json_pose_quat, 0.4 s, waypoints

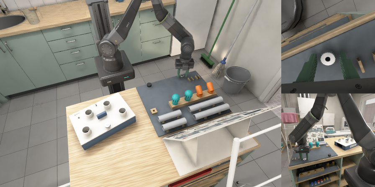R 369 403 27, 1 0 -100, 35 94 0, 41. Base. Camera 1084 -108 800, -64 19 -74, 33 94 -5
{"arm": {"position": [0.369, 0.403, 0.027], "rotation": [0.003, 0.178, 0.984, 0.000], "gripper": 0.041}, "base": [0.000, 0.000, 0.000]}

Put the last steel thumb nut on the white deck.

{"arm": {"position": [0.368, 0.403, 0.023], "gripper": 0.012}}
